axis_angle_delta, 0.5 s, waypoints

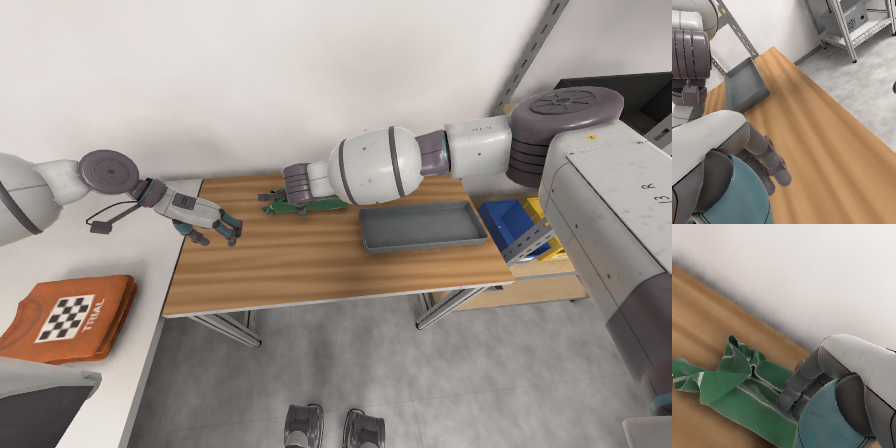R 668 182 826, 3 1 -100, 97 22 3, 46, tips 22 25 153, 30 91 155, 6 91 154. L 464 360 899, 0 0 -100, -20 98 0, 49, tips 21 -23 153, 30 -92 155, 5 -93 154. Camera 187 9 1433, 57 7 -82, 13 -99 0

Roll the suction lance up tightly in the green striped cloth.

right position: 0.2 0.0 -1.2; rotation: 0.72 -0.38 -0.58 0.3; gripper: 4.7; thumb: 0.0 0.0 0.0; index: 0.0 0.0 0.0; middle: 0.0 0.0 0.0
left position: 0.0 0.0 0.0; rotation: -0.17 -0.74 0.65 0.6; gripper: 4.9; thumb: 0.0 0.1 0.0; index: 0.0 -0.1 0.0; middle: 0.0 0.1 0.0
